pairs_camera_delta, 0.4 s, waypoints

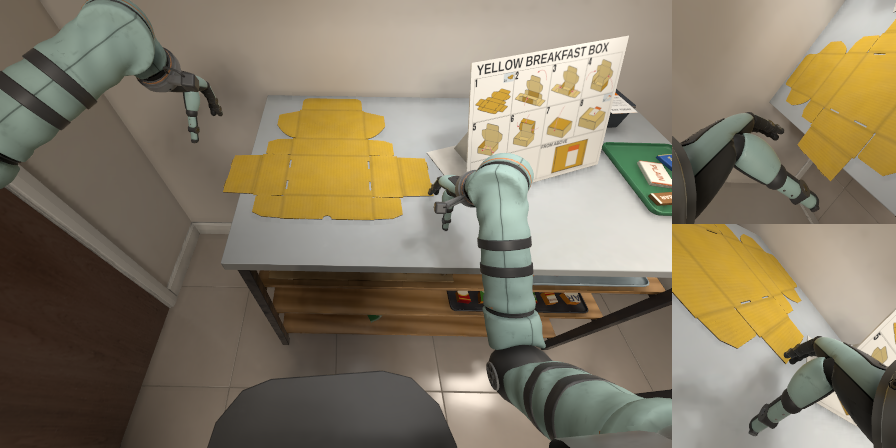R 228 -35 632, -1 59 81, -7 -81 58, 81, tips 13 -10 103, 18 89 104, 3 90 105. L -253 -196 559, -2 65 76, -15 75 -65, 81, tips 13 10 103, 18 -89 104, 3 -89 105. Base. Camera 1402, 1 -58 -81

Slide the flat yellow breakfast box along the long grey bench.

R: position x=+0 y=+0 z=+1 rotation rx=-0.1 ry=+0.1 rz=+0.0 | L: position x=+1 y=-1 z=+0 rotation rx=+0.1 ry=+0.1 rz=-0.6 | base forward=+52 left=+28 turn_left=-4.4
